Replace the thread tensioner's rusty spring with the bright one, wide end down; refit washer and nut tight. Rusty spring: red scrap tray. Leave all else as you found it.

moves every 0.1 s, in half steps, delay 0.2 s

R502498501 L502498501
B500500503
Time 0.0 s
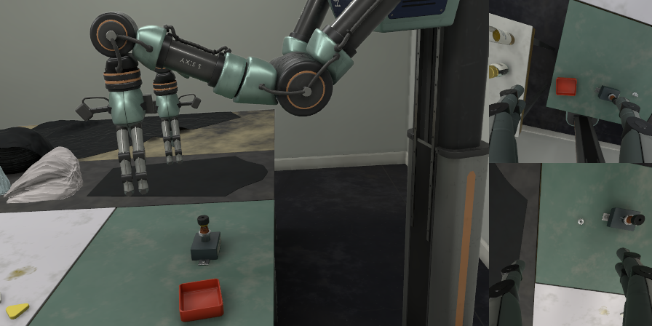C520 R447591533500600500515500401126t500425646i512574647m488574647e524551547 L448571441500600500485500599126t500575645i512426647m488426647e522540449

B500500511
R503498499 B500500524
B500500536
B500500547
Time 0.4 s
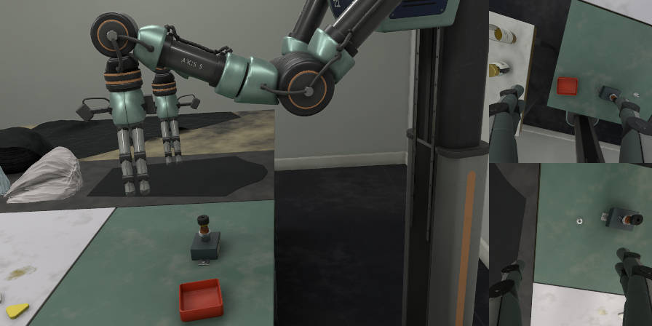C520 R447591531500600500517500401126t500425646i512574647m488574647e523551546 L449571438500600500483500599126t500575645i512426647m488426647e523540448

B500500557
B500500566
L504498500 B500500573
B500500578
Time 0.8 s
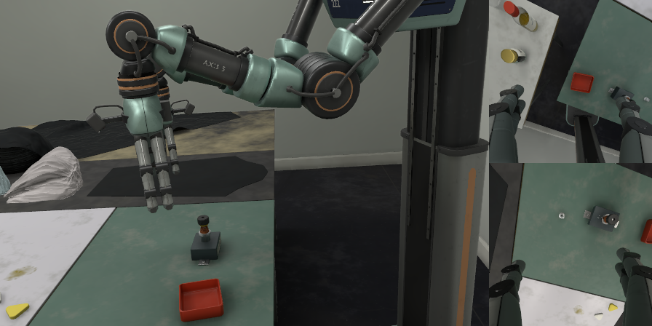C520 R445591511500600500530500405126t500425646i512574647m488574647e519551538 L460571420500600500469500595126t500575645i512426647m488426647e531540441

B500500583
B500500582
B500500583
B500500582
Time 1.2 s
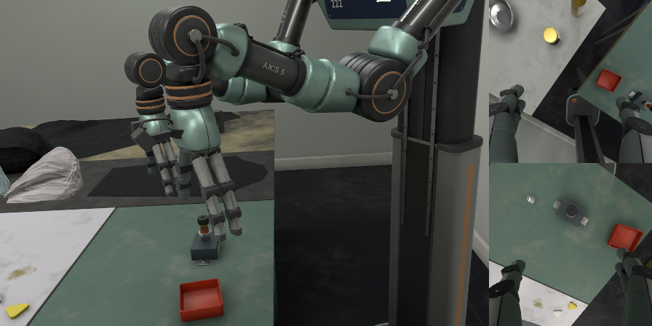C520 R448591483500600500548500412126t500425646i512574647m488574647e515551523 L480571397500600500452500588126t500575645i512426647m488426647e547540431

B500500575
B500500570
B500500564
B500500553
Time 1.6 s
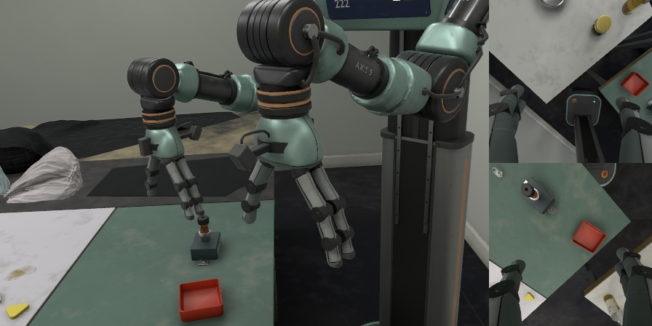C520 R459591449500600500569500427126t500425646i512574647m488574647e514551506 L512571373500600501431500572126t500575645i512426647m488426647e566540424

B500500542
B500500532
B500500520
hold
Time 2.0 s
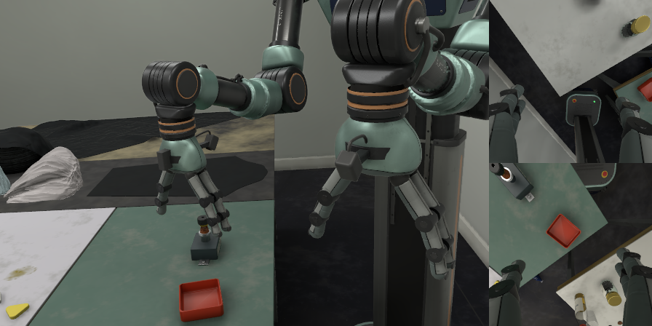C520 R469591432500600500578500437126t500425646i512574647m488574647e515551494 L531571365500600501422500562126t500575645i512426647m488426647e580540422

hold
hold
hold
hold
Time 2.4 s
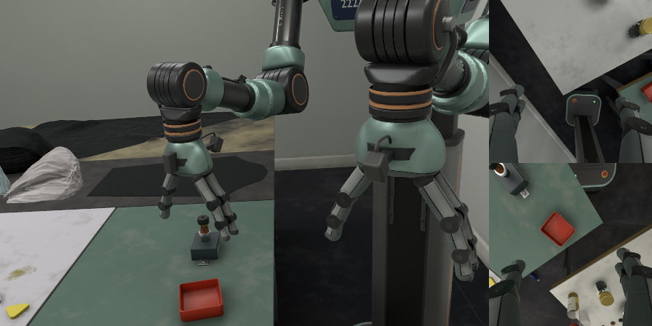C520 R471591428500600500580500440126t500425646i512574647m488574647e516551492 L536571363500600500420500560126t500575645i512426647m488426647e584540421

hold
hold
hold
hold
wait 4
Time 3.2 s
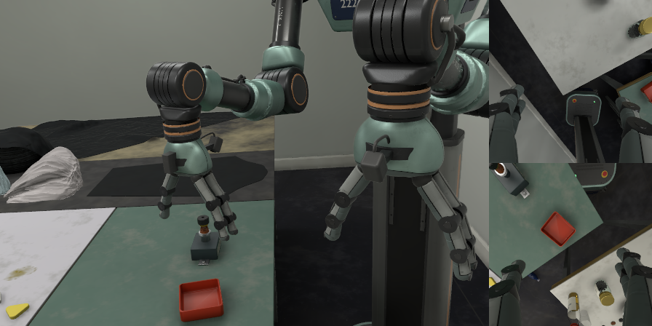C520 R471591428500600500580500440126t500425646i512574647m488574647e516551492 L536571363500600500420500560126t500575645i512426647m488426647e583540421

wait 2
R500504521500508500500t500505500i500495500m500495500
R498512542500518500500t500512500i500488500m500488500
R497522569500532500500
R496528587500546500500t500510499i500489499m500489499
R494534599500558500500t500507500i500489500m500489500
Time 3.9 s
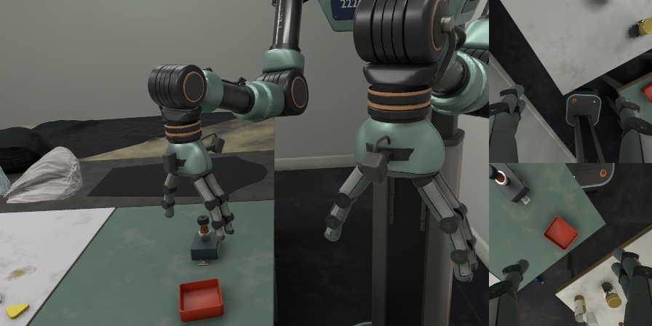C520 R471593433500600500575500434116t500433646i512566647m488566647e516553495 L536571363500600501420500560126t500575645i512426647m488426647e583540421

R493534601500564500500t500506500i500489500m500489500
R493534601500570500500t500505500i500488500m500488500
R495536602500572500500t500506500i500489499m500489499
R494536604500572500500t500507500i500489494m500489494
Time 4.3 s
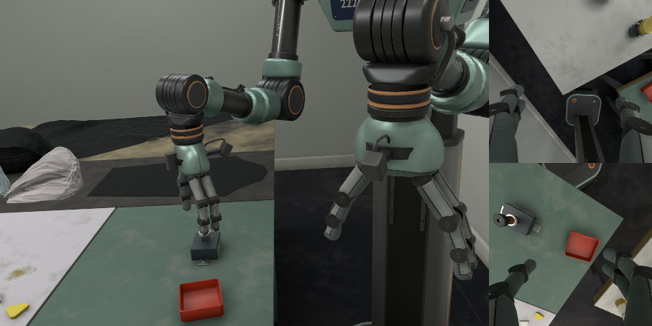C520 R470599450500600500547500412096t500441646i512554647m488554647e516559513 L536571363500600500420500560126t500575645i512426647m488426647e583540421

R494536604500570500500t500508500i500488489m500488489
R496534600500564500500t500509499i500487485m500487485
R496530591500554500500t500509496i500489489m500489489
R497524573500538500500t500509492i500497494m500497494
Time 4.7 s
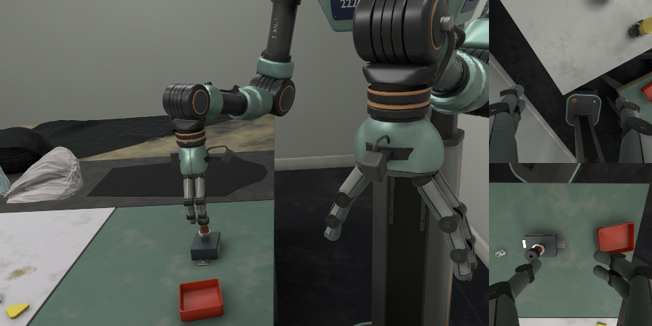C520 R468607474500600500493500400070t500450646i512537639m488537639e513561536 L536571363500600500420500560126t500575645i512426647m488426647e583540421

R498516549500524500500t500509489i500498498m500498498
R500508525t500512487
Rt500513495i500495498m500495498
R502498501t500499502i500499500m500499500
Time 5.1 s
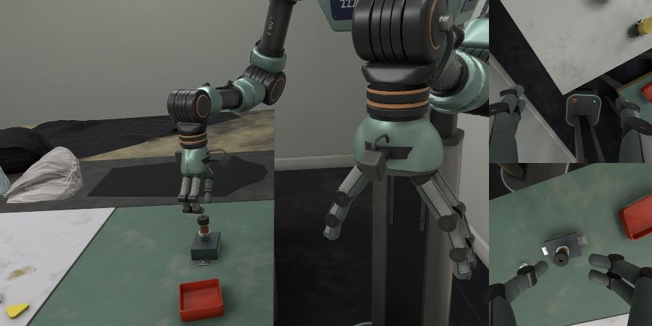C520 R467612487500600500469500405051t500462637i512530631m488530631e509556554 L536571363500600500420500560126t500575645i512426647m488426647e583539421

Rt500498499
Rt500499496
Rt500503495
R503496504t500505498i500495498m500495498
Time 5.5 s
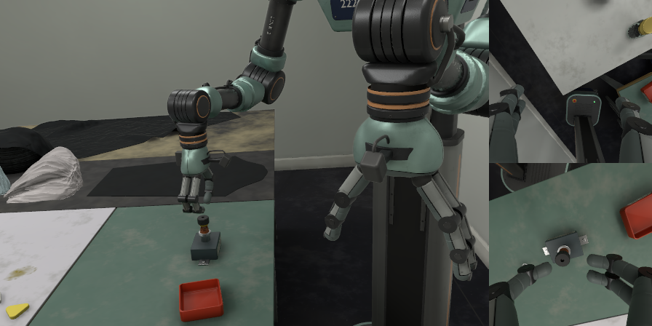C520 R467612487500600500469500405045t500466633i512529630m488529630e509556556 L536571363500600500420500560126t500575645i512426647m488426647e583539421

Rt500511497i500490496m500490496
Rt500503499i500499500m500499500
Rt500498500i500504502m500504502
hold
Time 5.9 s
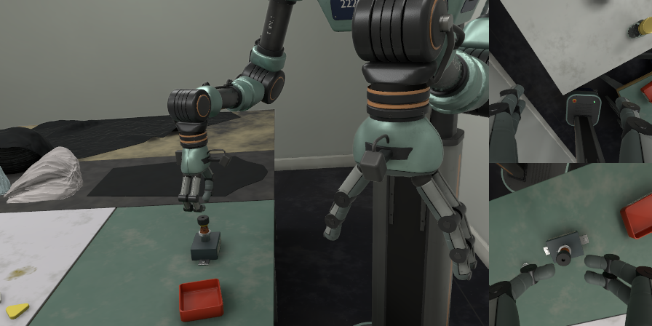C520 R467612488500600500469500405032t500474629i512523628m488523628e508556556 L536571363500600500420500560126t500575645i512426647m488426647e583540421

Ri500504501m500504501
R503500504500524500500t500502500i500498500m500498500
R501504507500564500500t500506498i500495498m500495498
R501508512500596500500t500504499i500498499m500498499
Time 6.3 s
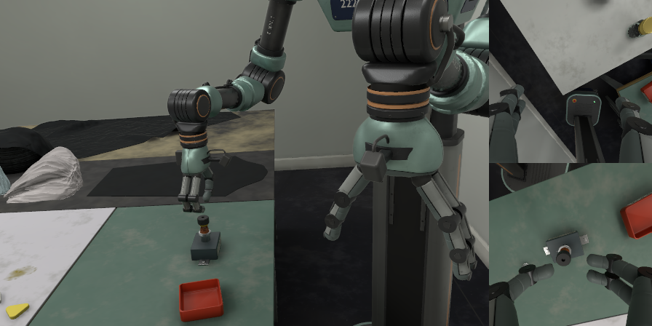C520 R467612488500600500468500405041t500470630i512529631m488529631e508556556 L536571363500600500420500560126t500575645i512426647m488426647e583540421

R501510512500608500500t500507498i500496498m500496498
R501510510500608500500t500500501i500499500m500499500
R500508509500610500500t500503499i500496499m500496499
R500508509500608500500t500496501i500501501m500501501
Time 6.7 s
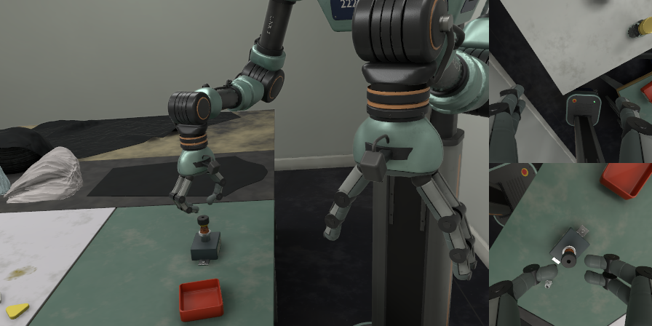C520 R467614489500600500417500444031t500477628i512525629m488525629e508555558 L536571363500600500420500560126t500575645i512426647m488426647e583540421

R501510507500608500500t500497501
R502512505500598500500
R502514505500582500500i500502501m500502501
R503512504499556502500
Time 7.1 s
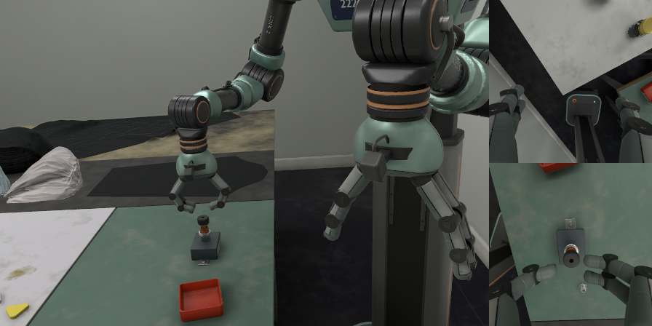C520 R466616491500600500401500516033t500474629i512524630m488524630e508555559 L536571363500600500420500560126t500575645i512426647m488426647e583539421

R502506501499526502500
hold
R502498501
hold
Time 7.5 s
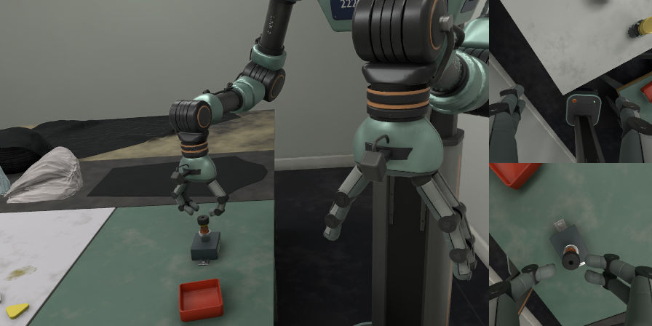C520 R466619491500600500412500547035t500473629i512526631m488526631e509555559 L536571363500600500420500560126t500575645i512426647m488426647e583539421

R502500501t500503500i500499500m500499500
R502504501t500507498i500496499m500496499
R502510501t500503499i500498499m500498499
R502514501t500506497i500495498m500495498
R500516500t500497501i500500501m500500501
R502516501t500501500i500498500m500498500
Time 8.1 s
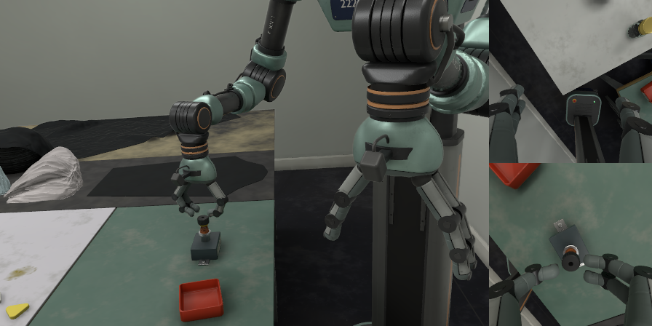C520 R466620491500600500411500547028t500478628i512523630m488523630e509555559 L536571363500600500420500560126t500575645i512426647m488426647e583539421

R502512501t500496502i500501501m500501501
R502508501t500498501
Rt500504501i500496501m500496501
hold
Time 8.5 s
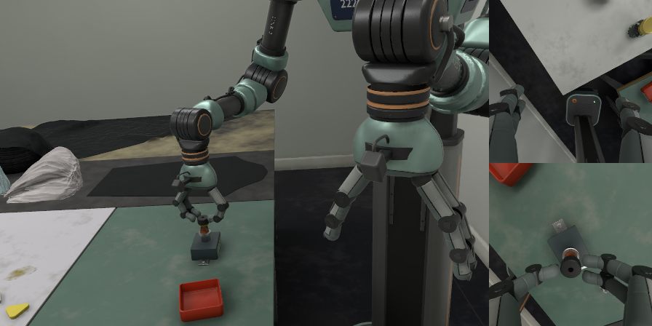C520 R466623491500600500411500546027t500478629i512522630m488522630e511556557 L536571363500600500420500560126t500575645i512426647m488426647e583539421

R502498501i500495500m500495500
Rt500499500i500495500m500495500
Ri500495500m500495500
Ri500498500m500495500
